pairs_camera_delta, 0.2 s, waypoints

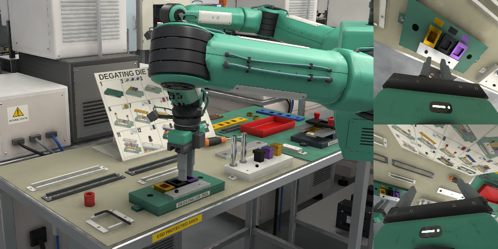R -42 -143 1553, 0 96 26, 28 -25 93, 110. L -2 125 1217, -2 96 27, 49 -22 84, 24. Base. Camera 522, 1 -96 -27

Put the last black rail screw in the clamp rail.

R: position x=+0 y=+0 z=+0 | L: position x=+22 y=-6 z=+19 rotation rx=+0.4 ry=-17.6 rz=-5.0 grip=+1 | base forward=+0 left=+0 turn_left=+0.0
